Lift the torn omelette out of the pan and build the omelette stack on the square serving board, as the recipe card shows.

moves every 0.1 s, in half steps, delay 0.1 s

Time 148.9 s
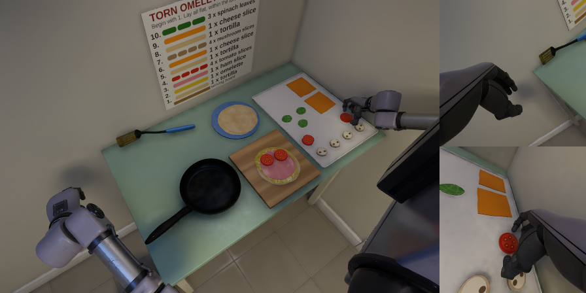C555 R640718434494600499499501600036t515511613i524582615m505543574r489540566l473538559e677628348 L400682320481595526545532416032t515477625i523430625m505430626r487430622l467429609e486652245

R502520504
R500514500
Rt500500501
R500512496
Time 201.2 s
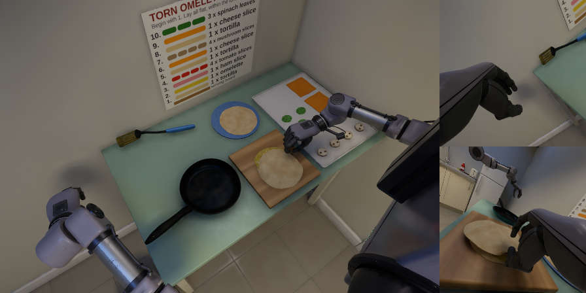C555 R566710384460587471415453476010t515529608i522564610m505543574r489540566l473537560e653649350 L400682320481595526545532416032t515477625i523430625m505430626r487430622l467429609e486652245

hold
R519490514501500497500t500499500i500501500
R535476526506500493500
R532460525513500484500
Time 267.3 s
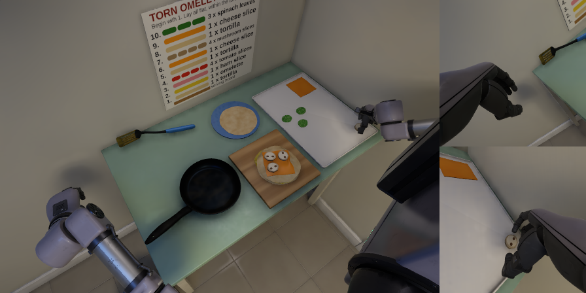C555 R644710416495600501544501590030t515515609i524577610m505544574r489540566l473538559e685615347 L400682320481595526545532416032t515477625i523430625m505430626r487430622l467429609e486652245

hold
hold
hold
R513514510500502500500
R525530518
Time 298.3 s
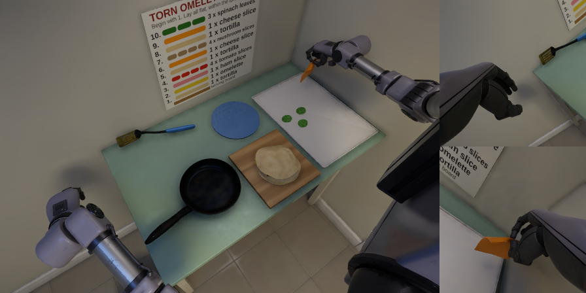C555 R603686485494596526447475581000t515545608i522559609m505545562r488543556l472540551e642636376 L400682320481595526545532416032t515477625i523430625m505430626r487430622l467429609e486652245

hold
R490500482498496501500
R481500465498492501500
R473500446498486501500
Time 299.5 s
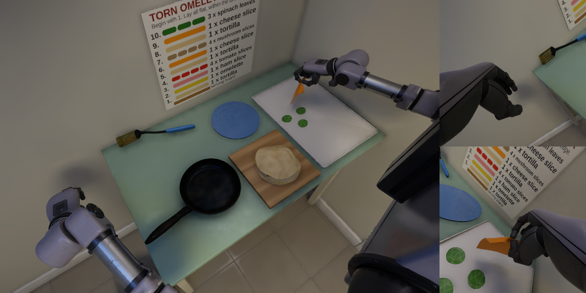C555 R584685450485597518424477561000t515545608i522559609m505545562r488543556l472540551e660635364 L400682320482595526545532416032t515477625i523430625m505430626r487430622l467429609e486652245

R446500403495472504500
R447498405494472502500
R447498405494472502500
R447500405494474502500
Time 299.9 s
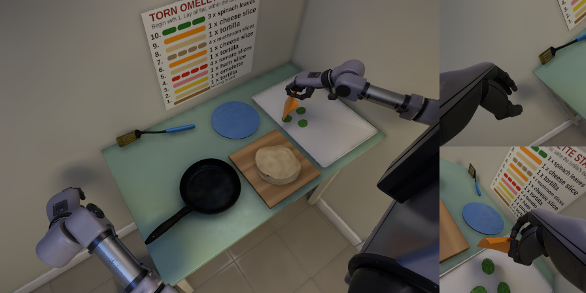C555 R572685430480597512414477546000t515545608i522559609m505545562r488543556l472540551e662638358 L400682320481595526545532416032t515477625i523430625m505430626r487430622l467429609e486652245

R447500405494474502500
R445498406494472502500
R445498406494472502500
R445498406494474502500
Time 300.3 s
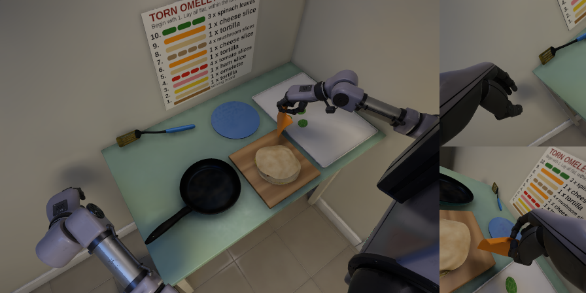C555 R561685409477597505407477530000t515545608i522559609m505545562r488543556l472540551e657646350 L400682320481595526545532416032t515477625i523430625m505430626r487430622l467429609e486652245

R446498408494474502500
R446498408494474502500
R446498408494474502500
R451500416496476502500
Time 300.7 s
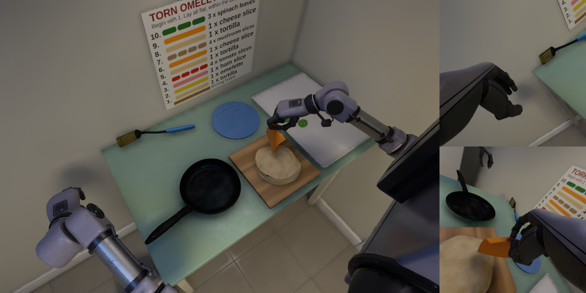C555 R549685389476597498404476513000t515545608i522559609m505545562r488543556l472540551e645658337 L400682320481595526545532416032t515477625i523430625m505430626r487430622l467429609e486652245

R460500432496480502500
R469498448496484502500
R476498460498488501500
R483500470
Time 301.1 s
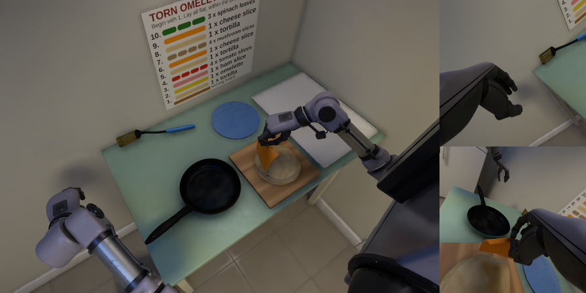C555 R541685374475596492403475499000t515545608i522559609m505545562r488543556l472540551e630664324 L400682320481595526545532416032t515477625i523430625m505430626r487430622l467429609e486652245

R489504479
R497516488
R505528496498500501500
R525532507497500503500
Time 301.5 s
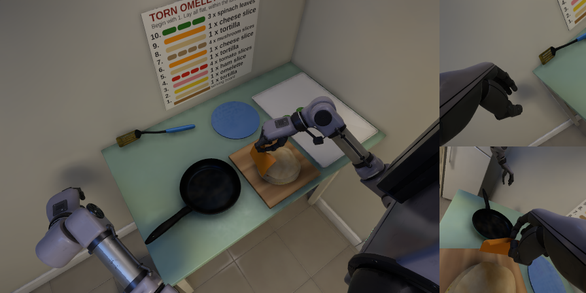C555 R538686369475596491403475496000t515545608i522559609m505545562r488543556l472540551e624666318 L400682320481595526545532416032t515477625i523430625m505430626r487430622l467429609e486652245

R545530518497500508500
R558528523496500510500
R560528524495500513500
R555530522494500516500
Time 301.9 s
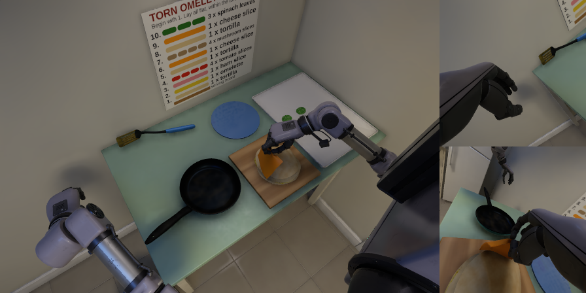C555 R546693372471595489405470497000t515545608i522559609m505545562r488543556l472540551e641661325 L400682320482595526545532416032t515477625i523430625m505430626r487430622l467429609e486652245

R554538520493500518500
R549542518493500518500
R545544518494500516500
R535538516495500513500
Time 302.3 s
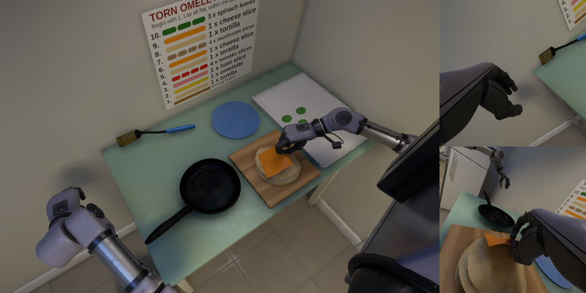C555 R558701376458589484409458498000t515545608i522559609m505545562r488543556l472540551e661648338 L400682320482595526545532416032t515477625i523430625m505430626r487430622l467429609e486652245

R522526510496500510500
R510514504
hold
R500500500
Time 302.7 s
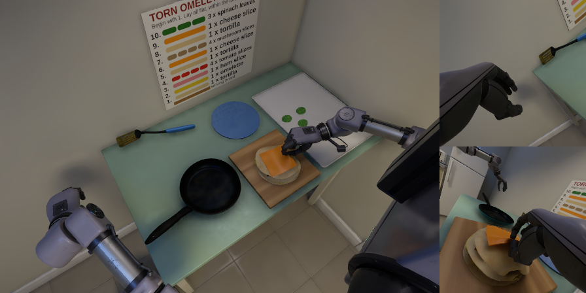C555 R562706378453586482412452500000t515545608i522559609m505545562r488543556l472540551e662647340 L400682320481595526545532416032t515477625i523430625m505430626r487430622l467429609e486652245

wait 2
Rt501504497i500495497m500500501r500500501l500500501
Rt501496499i500499499m500499505r500499504l500499504
Rt500487501i500503500m500498508r500497507l500499504
Rt500485502i500505501m500500506r500499506l501498506
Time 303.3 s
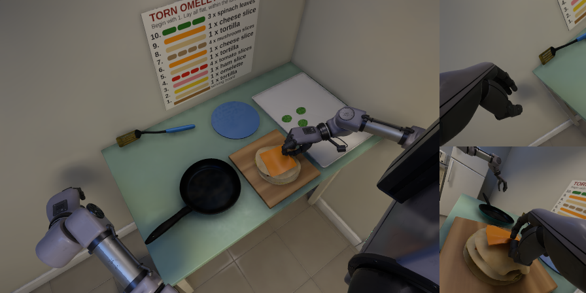C555 R562706378453586482412452499000t515544607i522559609m505544564r488542557l472539552e662647340 L400682320481595526545532416032t515477625i523430625m505430626r487430622l467429609e486652245

Rt500488501m500500506r500499506l500499506
Rt500495500m500500505l500499504
hold
Rr500500501
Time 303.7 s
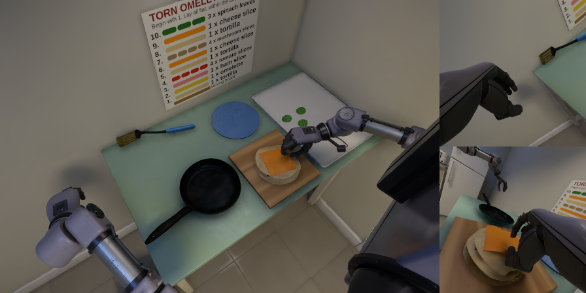C555 R562706378453586482412452499009t515529609i522564610m505543573r489540565l473538559e662647340 L400682320481595526545532416032t515477625i523430625m505430626r487430622l467429609e486652245

hold
hold
hold
hold
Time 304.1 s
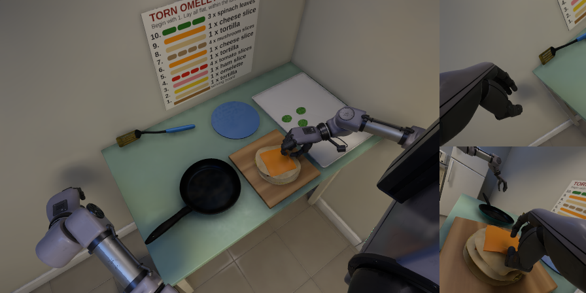C555 R562706378453586482412452499010t515529609i522564610m505543575r489540566l473537560e662647340 L400682320481595526545532416032t515477625i523430625m505430626r487430622l467429609e486652245

hold
R523490508501500497500t500498500i500503500
R541478515503500492500t500494500i501506500
R539462516508500479500t500491500i501509500
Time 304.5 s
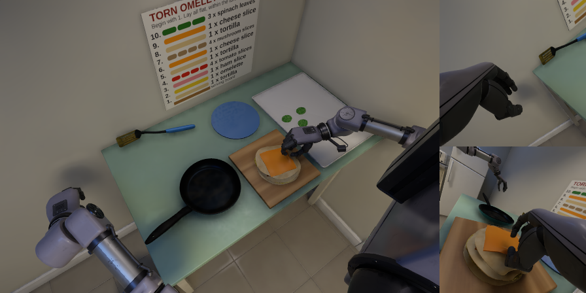C555 R564705378454587482412453499010t515529609i522565610m505543575r489540566l473537560e664645342 L399682320481595526545532416032t515477625i523430625m505430626r487430622l467429609e486652245

R520450511511502469500t500490501i501510500
R514450518509510470500t500492501
R522458532506518473500t500496500
R530472546504526479500
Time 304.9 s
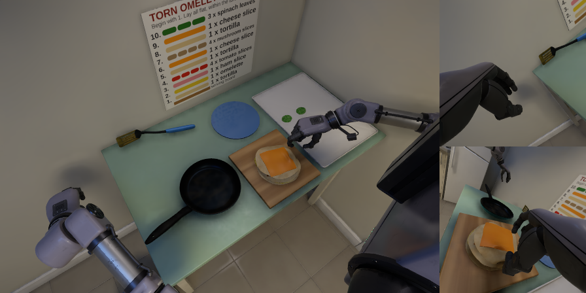C555 R571695383473596489404472501028t515517609i524576610m505543575r489540566l473537560e674631349 L399682320481595526545532416032t515477625i523430625m505430626r487430622l467429609e486652245

R532484554500534485500t500500499
R534496559497536488500
R535504561498536490500
R536512563500536489500
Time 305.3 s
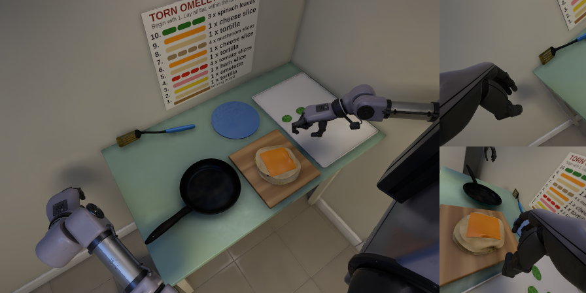C555 R578692393481598494404483521029t515516609i524577610m505543575r489540566l473537560e677624354 L400682320481595526545532416032t515477625i523430625m505430626r487430622l467429609e486652245

R534522559497536488500
R534534559497536488500
R537544561500536489500
R536554559500536489500
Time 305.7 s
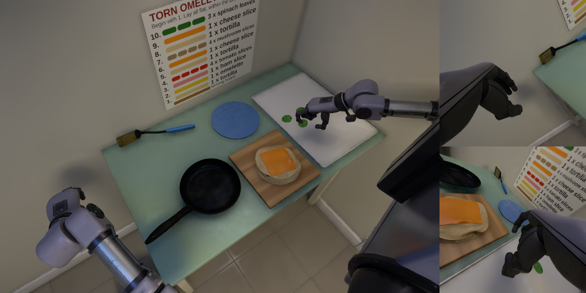C555 R585696407488599496411491545029t515516608i524577610m505543575r489540566l473537560e676626353 L400682320481595526545532416032t515477625i523430625m505430626r487430622l467429609e486652245

R533560558497534488500
R526552546498528490500
R518536532499520494500
R512522517
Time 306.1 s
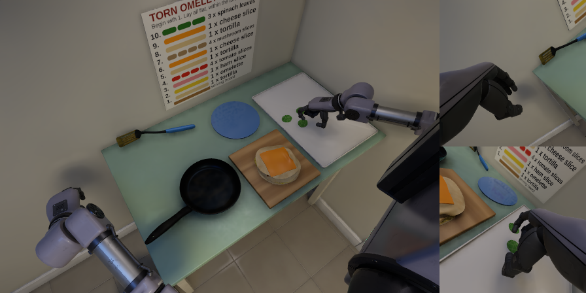C555 R592707418494600496424498565029t515516608i524577610m505543575r489540566l473537560e669638348 L399682320481595526545532416032t515477625i523430625m505430626r487430622l467429609e486652245

R503510507501504497500
R501504502
hold
hold
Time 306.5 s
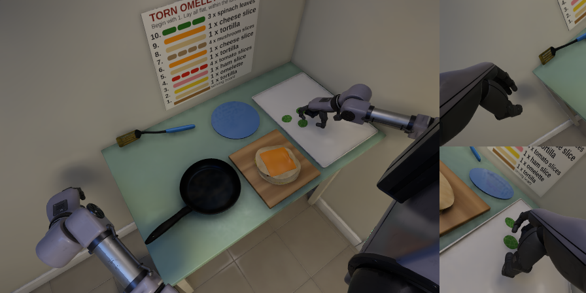C555 R594710421496600497427499569029t515516608i524577610m505543575r489540566l473537560e666640347 L400682320481595526545532416032t515477625i523430625m505430626r487430622l467429609e486652245

R496514517
R492530532
R486538539
R489540535
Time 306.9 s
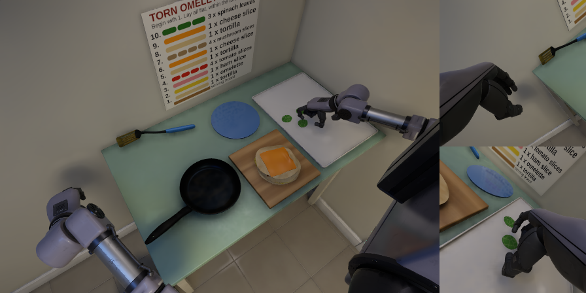C555 R593713424496600497427499569029t515516608i524577610m505543575r489540566l473537560e662644348 L400682320481595526545532416032t515477625i523430625m505430626r487430622l467429609e486652245

R492534523
R494528511
R499520503
R500514500
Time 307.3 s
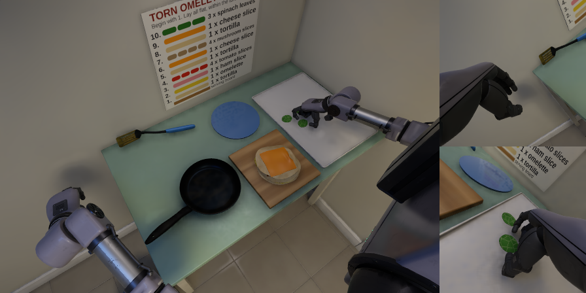C555 R591721429496600496427500569029t515516608i524577610m505543575r489540566l473537560e653649349 L400682320481595526545532416032t515477625i523430625m505430626r487430622l467429609e486652245

R500508500
hold
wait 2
Rt500505500i500497500
Rt500507500i500495500
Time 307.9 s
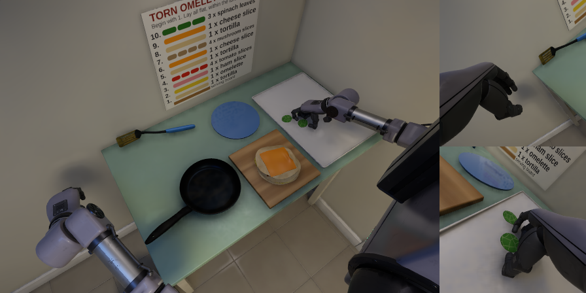C555 R591722430496600497427499569029t515516608i524576610m505543575r489540566l473537560e651650349 L400682320481595526545532416032t515477625i523430625m505430626r487430622l467429609e486652245

hold
Ri500495500
hold
Rt500499500i500499500m500500499
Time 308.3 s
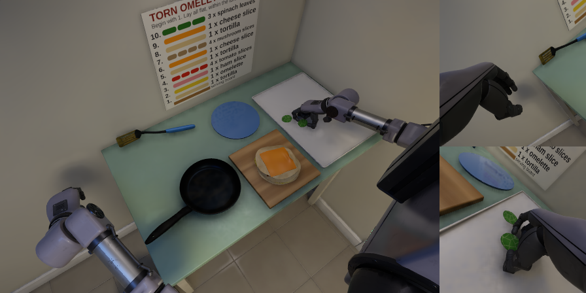C555 R591722430496600497427499569020t515522608i523571609m505543575r489540566l473537560e651650349 L400682320481595526545532416032t515477625i523430625m505430626r487430622l467429609e486652245

Rt500499500i500499500m500500498r500500498l500500498
Rm500500497
Rt500501500i500499500r500500497
Ri500499500m500500498l500501499
Ri500499500l500501499
Ri500498500
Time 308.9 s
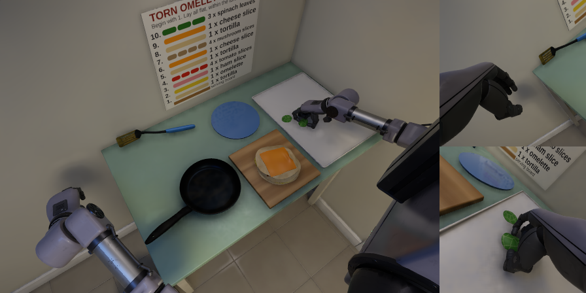C555 R591722430496600497427499569017t516523608i523568609m505543571r489540563l473538557e651650349 L400682320481595526545532416032t515477625i523430625m505430626r487430622l467429609e486652245

R500496500t500501500r500501500
R500490500
R500468500
R500444500m500500501r500500501l500499501
R501430502m500500502r500499502
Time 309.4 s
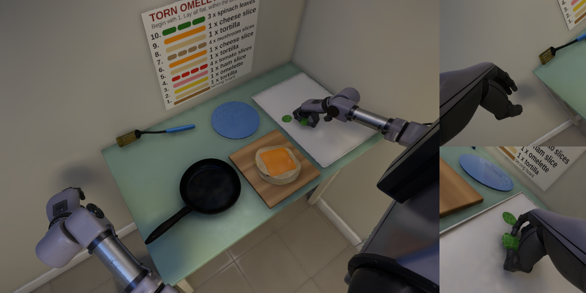C555 R591720429496600497427499569016t516524608i523567609m505543571r489541563l473538557e653649349 L400682320481595526545532416032t515477625i523430625m505430626r487430622l467429609e486652245

R500432500
R500454500l500500501
R500482500
hold
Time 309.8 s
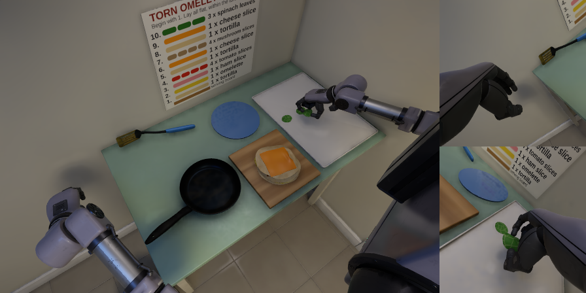C555 R591706430496600497427499569016t516524608i523566609m505543572r489540565l473537558e662641353 L400682320482595526545532416032t515477625i523430625m505430626r487430622l467429609e486652245

hold
hold
Rm500500501
hold
R501500502
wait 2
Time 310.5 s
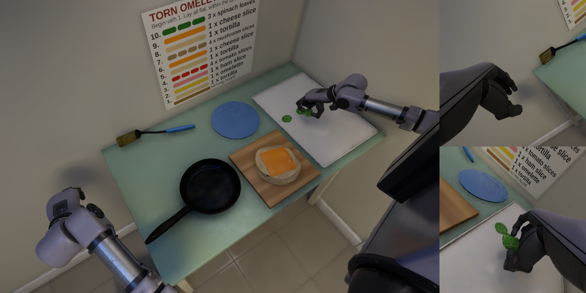C555 R591706430496600497427499569016t516524608i523566609m505543573r489540565l473538559e662641353 L400682320481595526545532416032t515477625i523430625m505430626r487430622l467429609e486652245

hold
R484496478500494500500
R466490456500486500500
R448486433502478499500
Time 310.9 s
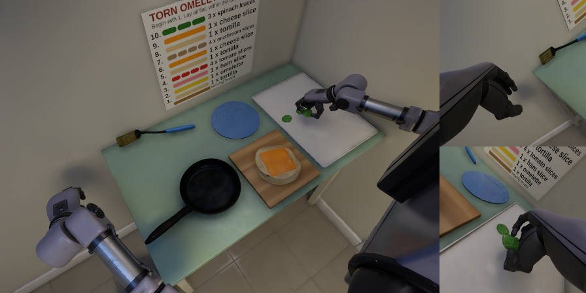C555 R589705427496600497425499566016t516524608i523566609m505543573r489540565l473538559e662641353 L400682320481595526545532416032t515477625i523430625m505430626r487430622l467429609e486652245

R438484422502474499500
R435488414502474499500
R432492412500472500500
R432498412500472500500
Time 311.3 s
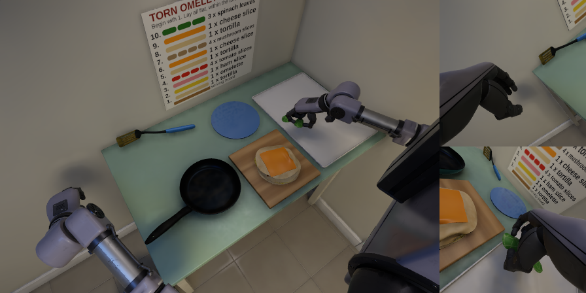C555 R576703410498600498414499551016t516524608i523566609m505543573r489540565l473538559e658648344 L400682320481595526545532416032t515477625i523430625m505430626r487430622l467429609e486652245

R433500413502472499500
R433502413502472499500
R434502415499472498500
R434502415499472498500
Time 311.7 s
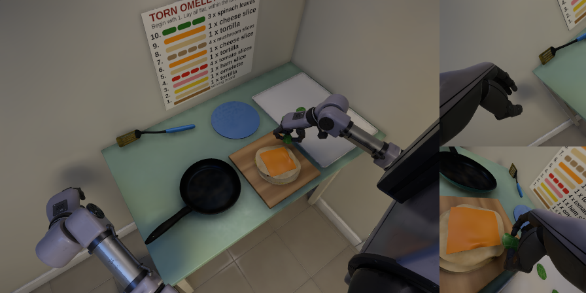C555 R562703391498600499406499533016t516524608i523566609m505543573r489540565l473538559e643660329 L400682320481595526545532416032t515477625i523430625m505430626r487430622l467429609e486652245

R434502415502472499500
R445514426502476499500
R459526446499482498500
R480534474
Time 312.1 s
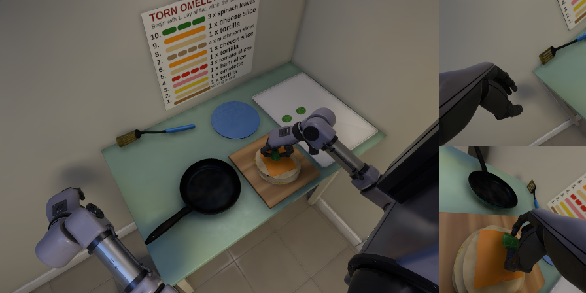C555 R549706374500600500401500513016t516524608i523566609m505543573r489540565l473538559e620666309 L399682320481595526545532416032t515477625i523430625m505430626r487430622l467429609e486652245

R493530494500498500500
R500520500
hold
hold
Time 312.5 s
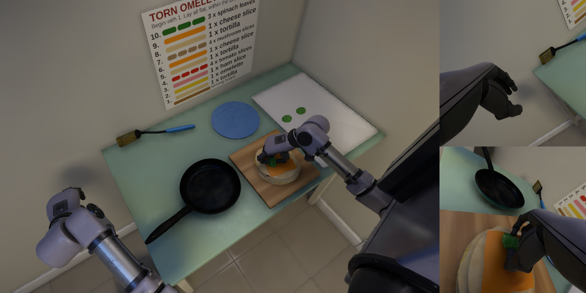C555 R548710373500600500401500512016t516524608i523566609m505543573r489540565l473538559e619666308 L400682320481595526545532416032t515477625i523430625m505430626r487430622l467429609e486652245

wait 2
Rt500498501i500502501r500500501
Rt500494501i501507501l500500501
Rt500492501i501510500m500500501r500500501
hold
Rt500497500
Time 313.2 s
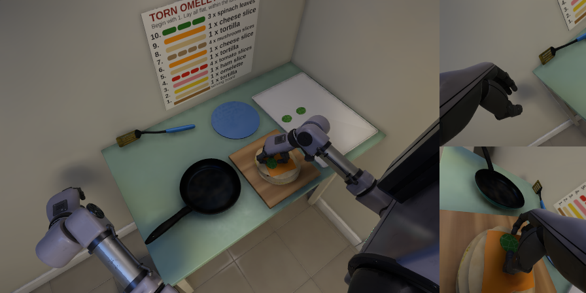C555 R548710373500600500401500512025t515519609i523573610m505543574r489540565l473538559e619666308 L400682320481595526545532416032t515477625i523430625m505430626r487430622l467429609e486652245

hold
Ri500501500
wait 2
R502476504500502500500i500499500
R507454512500506500500
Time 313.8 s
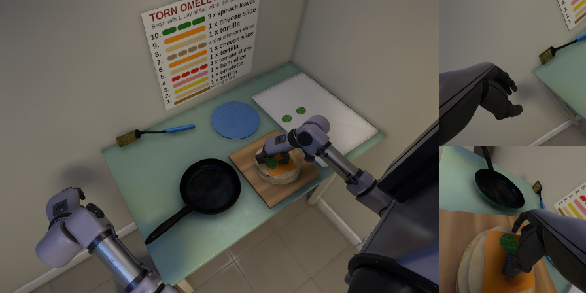C555 R548708373500600500401500513030t515516609i524577609m505543574r489540566l473538559e619666308 L400682320481595526545532416032t515477625i523430625m505430626r487430622l467429609e486652245

R520454537498516501500
R532466560498526501500
R538480575498532501500
R539490577498536501500
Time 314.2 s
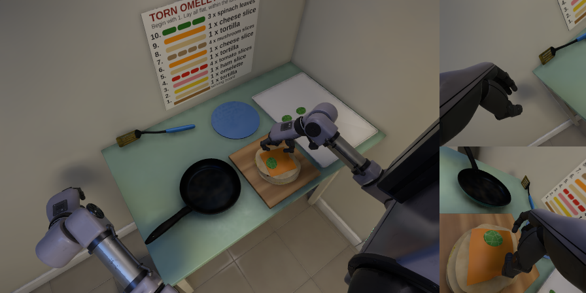C555 R554700384499600499404500530029t515516609i524576609m505543574r489540566l473538559e628665318 L400682320482595526545532416032t515477625i523430625m505430626r487430622l467429609e486652245

R539498577498536501500
R543502580499536503500
R541508580501536502500
R542514578500536500500
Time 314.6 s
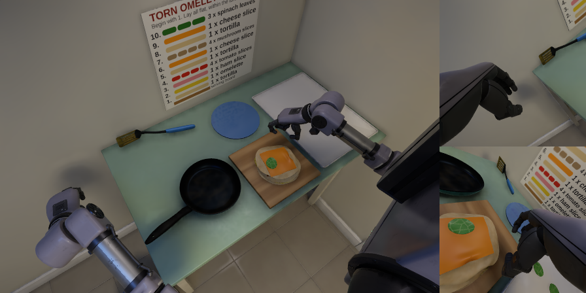C555 R561700399498600498414499551029t515516609i524576609m505543574r489540566l473538559e637662328 L400682320481595526545532416032t515477625i523430625m505430626r487430622l467429609e486652245

R539520577500534500500
R539524577501534502500
R539530577501536502500
R539532572500534500500
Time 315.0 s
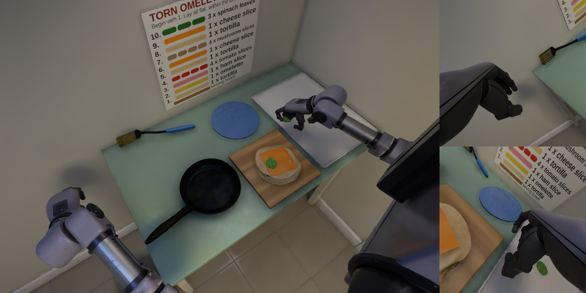C555 R570705416496600497430499571029t515516609i524576609m505543574r489540566l473538559e642658338 L400682320481595526545532416032t515477625i523430625m505430626r487430622l467429609e486652245

R531528557500526500500
R520518537500518500500
R510512518500510500500
R503504507
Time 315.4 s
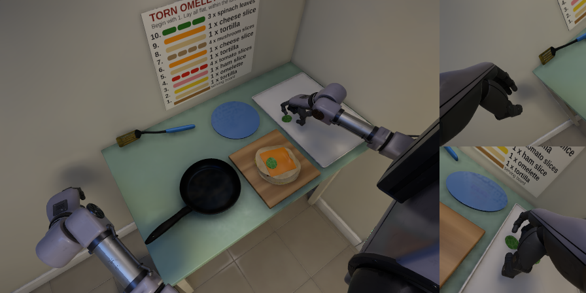C555 R576710427495600497444500583029t515516609i524576609m505543574r489540566l473538559e642657343 L400682320481595526545532416032t515477625i523430625m505430626r487430622l467429609e486652245

R501502502
hold
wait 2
R498514516
R499528533500502500500
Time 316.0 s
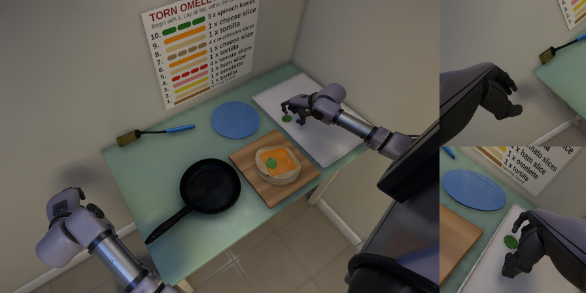C555 R576710427495600498444499583029t515516609i524576609m505543574r489540566l473538559e640657344 L400682320481595526545532416032t515477625i523430625m505430626r487430622l467429609e486652245

R496538541
R497542538
R496534526502500499500
R497526512
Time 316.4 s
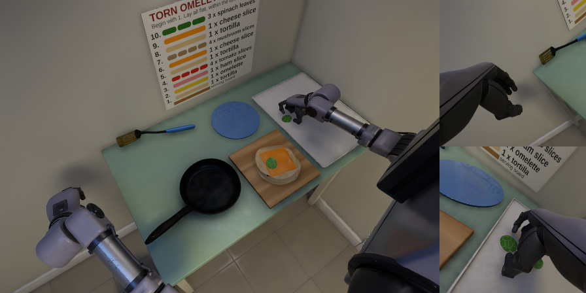C555 R575718434495600497444500583029t515516609i524576609m505543574r489540566l473538559e634658348 L400682320481595526545532416032t515477625i523430625m505430626r487430622l467429609e486652245

R498520501
R500516500
hold
hold
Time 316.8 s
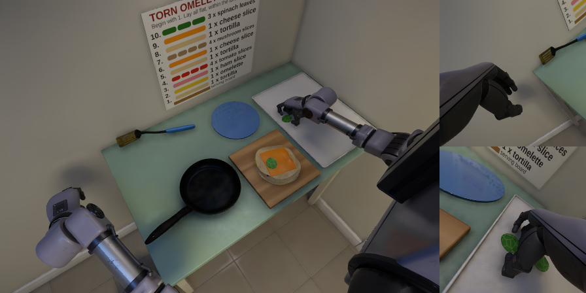C555 R575722436495600498444499583029t516516608i524576609m505543574r489540566l473538559e631658348 L400682320481595526545532416032t515477625i523430625m505430626r487430622l467429609e486652245

hold
Rt500501500i500498500
Rt500504500i500495500
hold
Rt500505500i500495500
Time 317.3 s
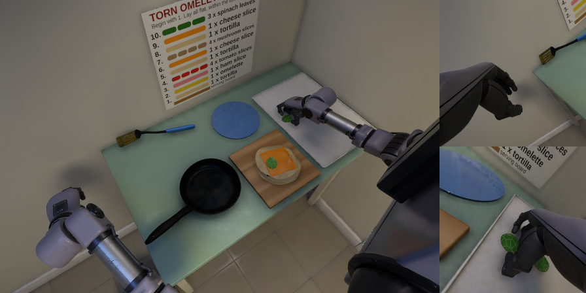C555 R575722436496600498444499583025t516518608i523573609m505543574r489540566l473538559e631658348 L400682320481595526545532416032t515477625i523430625m505430626r487430622l467429609e486652245

Rt500505500
hold
Rt500499500
Rt500499500i500498500m500500498r500500499l500500499
